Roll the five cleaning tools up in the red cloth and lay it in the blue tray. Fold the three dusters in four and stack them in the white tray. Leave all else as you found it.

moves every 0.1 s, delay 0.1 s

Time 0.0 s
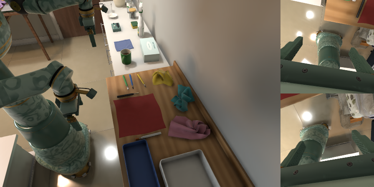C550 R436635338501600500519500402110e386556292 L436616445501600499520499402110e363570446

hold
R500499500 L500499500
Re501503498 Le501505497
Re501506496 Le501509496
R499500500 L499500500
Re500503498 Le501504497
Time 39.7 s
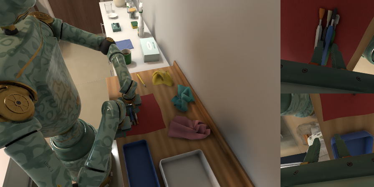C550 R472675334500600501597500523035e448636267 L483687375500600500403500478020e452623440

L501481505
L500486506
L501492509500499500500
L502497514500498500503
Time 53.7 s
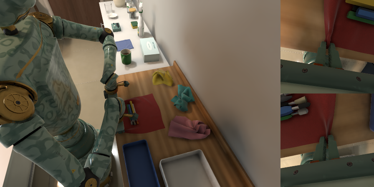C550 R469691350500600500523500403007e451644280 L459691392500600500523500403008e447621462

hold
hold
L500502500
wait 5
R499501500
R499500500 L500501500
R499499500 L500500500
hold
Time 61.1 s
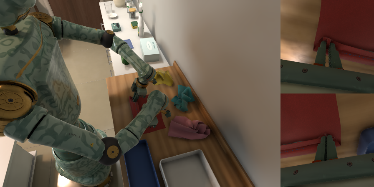C550 R498689354469595492523500403002e469635303 L488689400469595493523500403009e452618450

R501501499499500500520 L500501501500500500508
R501499499
R501498499500500499500 L501499502
R504497499501500497500 L504497502501500498500
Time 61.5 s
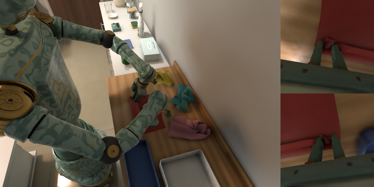C550 R499689354469595492523499403022e469635304 L488689400468595493523500403022e452619450

R507496500501500496504 L507495503501500496504
R509493501501500495500 L509493503501500495500
R511491502502500495504 L510491504501500494504
R512489502502500493500 L511490504502500492500
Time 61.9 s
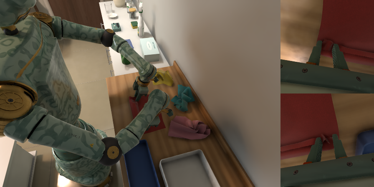C550 R502686354475597493523499403030e469634303 L491687401474596494523500403030e453617451

R513488501502500490503 L512489504503500490503
R513487501503500489500 L513487503503500490500
R513486502503500490503 L513486504502500490503
R514485503502500490500 L514484504502500489500
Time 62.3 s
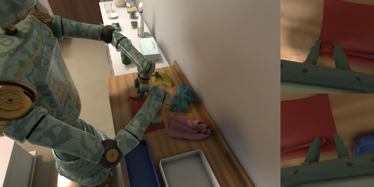C550 R508681354489599497523500403036e469633300 L497682403488599498523501403036e453614454

R513485503502500490500e499500497 L513484505502500490500
R508490501502500494500e499502498 L508489503502500494500
R502496500501500498500
hold
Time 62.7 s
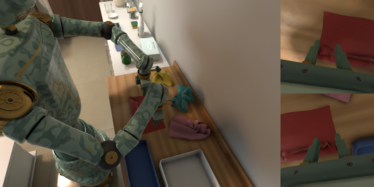C550 R513676355500600500523500403036e469633299 L501676405500600501523501403036e453610457

hold
hold
hold
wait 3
R508503503500500498500 L509504503500500498500
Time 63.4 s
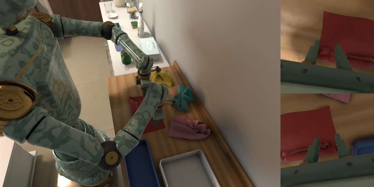C550 R513676355500600500523500403036e469633299 L501676405499600501523501403036e453610457

R517507507501500497500 L519507506500500496500
R520509508501500496500 L521509507501500496500
R519509507501500495500 L519509506501500496500
R516509505501500495500 L516509505501501495500
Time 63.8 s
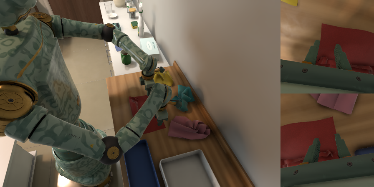C550 R520679358504600500523499403036e470633303 L509680407504600501523500403036e454612454

R513509504501500496500 L514509504501500495500
R510509504501500496500 L512509503501500495500
R508510502501500496500 L509509502500500496500
R506510501501500497500 L505510502500500497500
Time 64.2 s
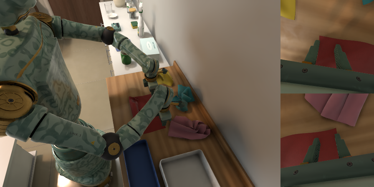C550 R526684360510599502523499403036e469635307 L515684408511599502523500403036e453615451

R503510501 L503510501
R502510501 L502511500
R501510500 L501510500
R500506500 L500506500
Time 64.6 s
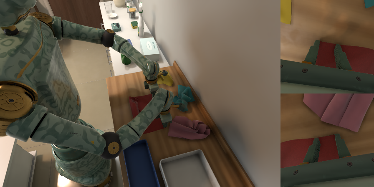C550 R527688360512599502523500403036e469636308 L516689409512599502523500403036e453617450

hold
hold
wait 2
R500501500 L500500500
R500504500 L500503500
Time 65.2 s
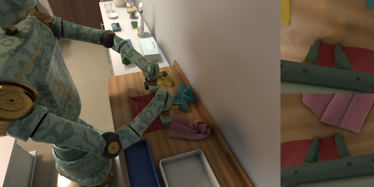C550 R527690360512599502523500403036e468636309 L516690409512599502523500403036e453618449

R499506500 L500505500
R500504500 L499505500
R500504500500500500494 L500504500500500500494
R499504501 L500504499
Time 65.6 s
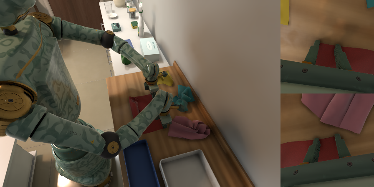C550 R527691360512599503523500403036e468636309 L517690409513599502523499403036e453618448

R499504501500500500493 L500503498500500501490
R498503502 L500503498
R498503502500500500494 L500503498501500500495
R498503503 L500503498
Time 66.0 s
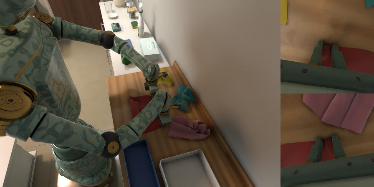C550 R527691361512599503523500403023e468637309 L517690408512599502523499403022e453618448

R498503502499500501494 L500503498500500500495
R498503502 L501503497
R499503502500500500496 L501503498500500500496
R499502503 L500503497
